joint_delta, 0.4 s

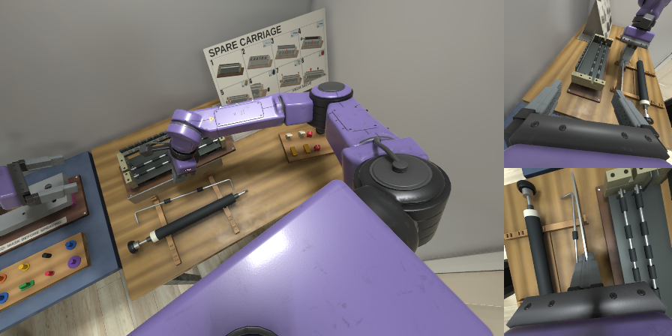R joints 62 37 99 104 51 76 -39, 463 -21 883, 6 39 -92, 99 -14 0, 2. L joints 111 28 13 68 61 -80 75, 594 210 972, 5 -87 -50, -100 -6 0, 94. Torso joints 803. Base. Head -36 63. Camera 101 -37 1499, 37 -27 -89, -59 -81 0

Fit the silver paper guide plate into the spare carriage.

R510502503507505510500498 B500500500
